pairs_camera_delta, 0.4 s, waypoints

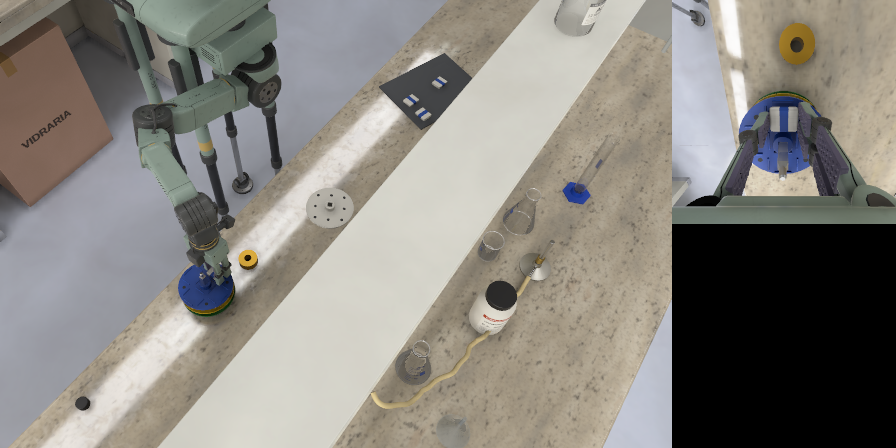R -289 109 1377, -2 52 85, 81 51 -29, 35. Base. Camera 2219, 2 -52 -86

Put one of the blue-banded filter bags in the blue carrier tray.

position x=+0 y=+1 z=+1 grip=+13 | base forward=+0 left=+0 turn_left=+0.0
